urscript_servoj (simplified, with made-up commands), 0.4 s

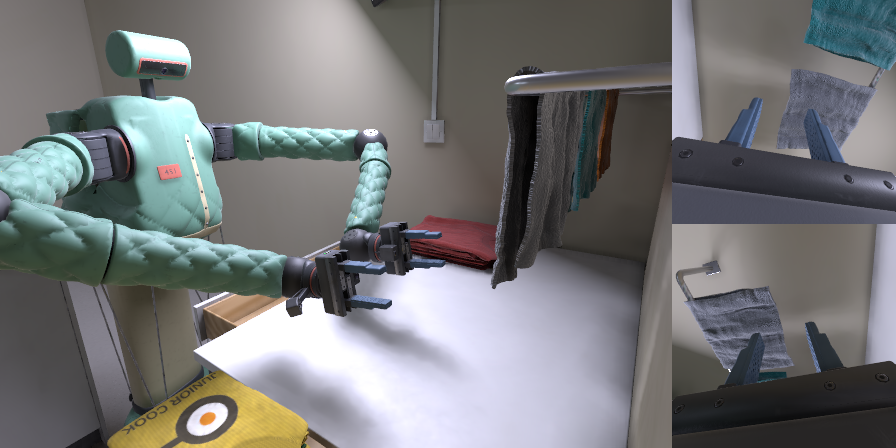R joints 89 45 -114 109 -25 -82 26, 907 -234 1002, 97 -17 17, 17 -3 -98, 49. L joints 88 25 -112 98 -26 -71 28, 945 -28 1003, 97 -18 17, -17 3 99, 50. Torso joints 651. Base. Camera 1134 -758 1285, -48 83 -29, 87 49 -4
right: servoj([1.5536, 0.7805, -1.9976, 1.8993, -0.4307, -1.4270, 0.4488])
right: rq_move(141)
left: servoj([1.5379, 0.4403, -1.9601, 1.7127, -0.4509, -1.2365, 0.4967])
left: rq_move(139)
set_torso([0.651])
set_base([0.000, 0.000, 0.0000])

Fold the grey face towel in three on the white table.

right: servoj([1.4965, 0.6860, -2.0160, 1.6328, -0.7260, -1.4831, 0.6212])
right: rq_move(134)
left: servoj([1.4651, 0.3139, -1.9687, 1.4123, -0.7714, -1.3070, 0.7085])
left: rq_move(133)
set_base([0.000, 0.000, -0.0001])
